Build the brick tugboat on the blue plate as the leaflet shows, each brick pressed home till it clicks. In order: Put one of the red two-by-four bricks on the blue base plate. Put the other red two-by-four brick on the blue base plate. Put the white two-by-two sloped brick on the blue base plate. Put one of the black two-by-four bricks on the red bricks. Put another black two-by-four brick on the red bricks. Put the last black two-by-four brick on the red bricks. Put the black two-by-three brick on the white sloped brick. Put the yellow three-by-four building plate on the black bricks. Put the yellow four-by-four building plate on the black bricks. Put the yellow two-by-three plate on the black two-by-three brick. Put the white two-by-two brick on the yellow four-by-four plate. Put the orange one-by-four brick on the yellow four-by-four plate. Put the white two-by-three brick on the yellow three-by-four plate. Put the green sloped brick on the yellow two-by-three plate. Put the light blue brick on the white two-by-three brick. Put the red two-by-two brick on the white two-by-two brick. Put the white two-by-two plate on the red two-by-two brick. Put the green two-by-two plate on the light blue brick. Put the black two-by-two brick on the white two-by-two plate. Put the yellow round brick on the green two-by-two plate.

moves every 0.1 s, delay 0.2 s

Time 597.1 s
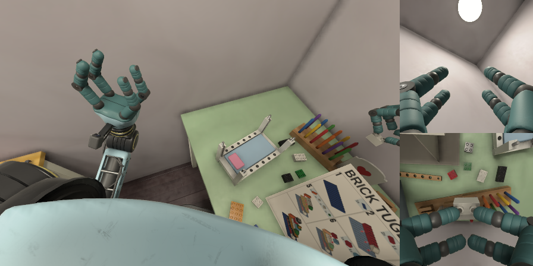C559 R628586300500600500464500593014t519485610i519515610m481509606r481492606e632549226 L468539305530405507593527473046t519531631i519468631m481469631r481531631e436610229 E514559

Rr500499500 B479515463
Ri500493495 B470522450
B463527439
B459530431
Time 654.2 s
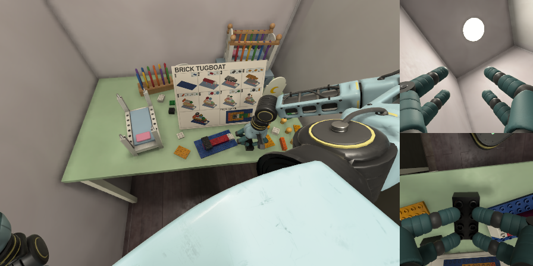C557 R558644332500600500400500497012t519486608i519514609m481515609r481485609e612544302 L427540252515405527581527552046t519531631i519468631m481469631r481531631e462610178 E466557

R425488512500480500500
R433493510500482500500
R446501508500486501500
R461511506500490501500e469514524
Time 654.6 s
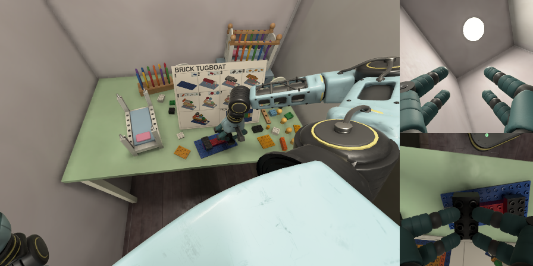C557 R535639336500600500403500475012t519486608i519514609m481515609r481485609e603552315 L427540252515405527581527552046t519531631i519469631m481469631r481531631e463610177 E466557

R476519503501494501500
R487520502
R495514500
hold
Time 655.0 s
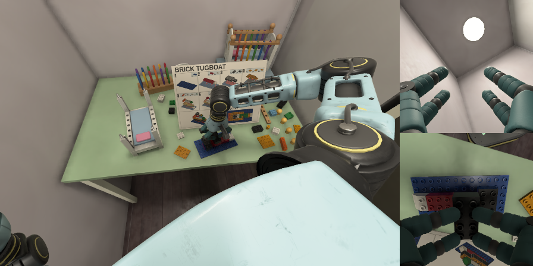C557 R522643338500600500407500464012t519486608i519514609m481515609r481485609e590559325 L427539252515405527581527552046t519531631i519468631m481469631r481531631e463610177 E466557

hold
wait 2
R502503500
R503505500
R503510500
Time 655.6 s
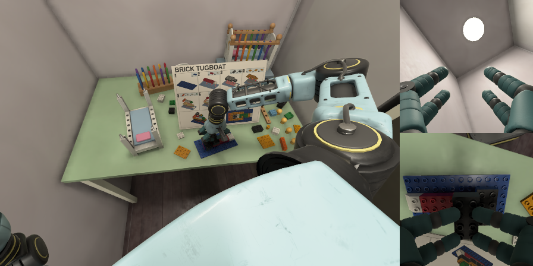C557 R521645338500600500407500464012t519486608i519514609m481515609r481485609e590559325 L427539252515405527581527552046t519531631i519468631m481469631r481531631e463610178 E466557

R502514500
R500516500
R499515499
R498511499
